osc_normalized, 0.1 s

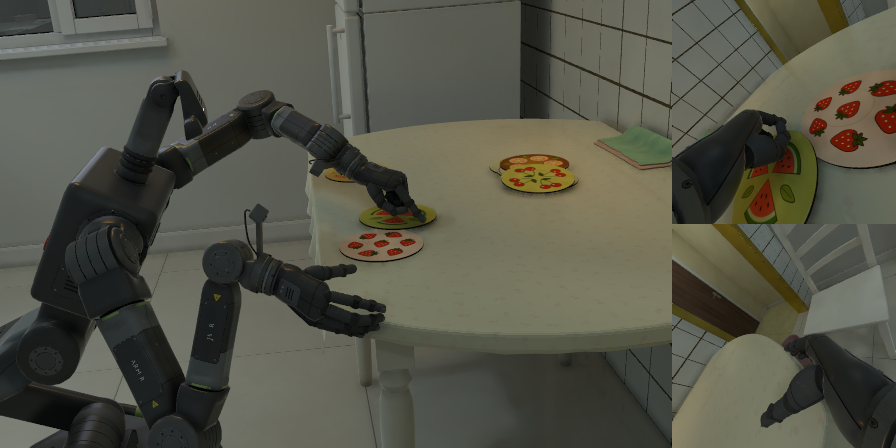R 578 -337 800, 92 32 -24, 27 -93 -23, 96, tips 15 -12 123, 21 106 124, 4 106 125, -13 107 122, -28 104 102. L 687 40 768, 28 -16 -95, -82 48 -32, 0, tips 33 -78 94, 28 -106 124, 5 -40 64, -10 -37 59, -22 -38 54. Camera 503 -1451 1333, 3 94 -35, 100 -6 -8

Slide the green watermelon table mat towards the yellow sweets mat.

[0.000, 0.000, 0.000, 0.000, 0.000, 0.000, -1.00, 0.000, 0.000, 0.000, 0.000, 0.000, 0.000, 0.000, 0.000, 0.000, 0.000, 0.000, 0.000, 0.000, 0.000, 0.000, -0.003, 0.006, -0.035, 0.000, 0.000, 0.000, 1.00, -0.007, 0.000, 0.002, 0.000, 0.000, 0.000, 0.000, 0.000, 0.000, 0.000, 0.000, 0.000, 0.000, 0.000, 0.000]
